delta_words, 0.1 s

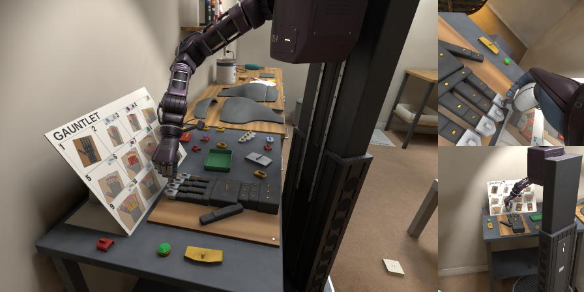R -126 396 549, 1 100 2, -19 2 -98, 2, tips 13 28 105, 14 47 105, 5 37 54, -9 35 48, -18 35 44. Base. Camera 478, 1 47 88, 100 -2 0

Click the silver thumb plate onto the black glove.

R right 45 up 24 away 34 ccw 8 open 9t500494500i499508500m500500504r500499504l500500503 B500500500
